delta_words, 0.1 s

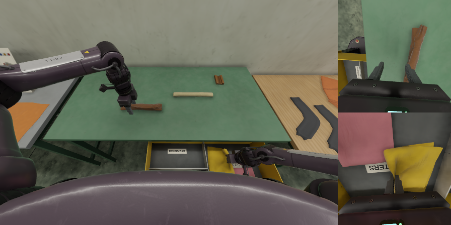R 382 762 148, 0 99 14, -100 0 0, 3. L -199 489 361, -1 100 0, 2 0 100, 60. Base. Head 0 56. Camera 1492, 0 83 56, 100 0 0

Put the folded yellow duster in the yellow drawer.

R right 6 down 6 tipaway 0 close 3 L right 0 B500500500
